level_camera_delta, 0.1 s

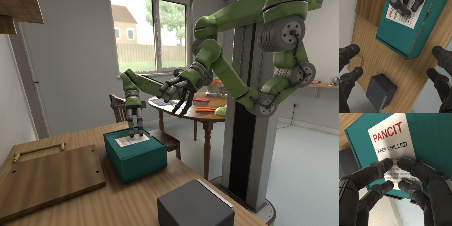R -139 250 584, 16 78 -60, -20 62 76, 4, tips 19 -10 147, 18 10 146, -18 11 147, -18 -10 147. L 2 139 562, -61 72 -32, 42 64 64, 100, tips 19 58 147, 18 -58 146, -18 -58 146, -18 57 147. Base. Camera 352, -1 28 96, 100 4 0

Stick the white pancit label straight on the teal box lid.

R478506490501500499511t500500500i500511503m500509502r500500500 L499501500500500500501t500500500i500501501m500501501r500500500 B500500500
